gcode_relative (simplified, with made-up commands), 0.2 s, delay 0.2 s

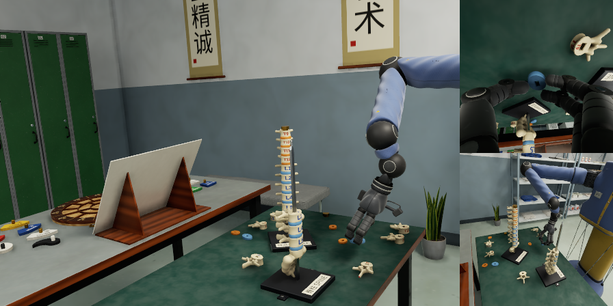R 551 -106 58, 39 14 -91, -8 99 12, 23, tips 0 -24 158, 15 24 160, -15 19 159. Base. Camera 55 1116 596, 62 -77 -18, -79 -61 -7

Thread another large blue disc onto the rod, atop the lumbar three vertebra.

G91 G1 X10.7 Y17.6 Z43.0 A1.2 B1.9 C6.8 S20.5
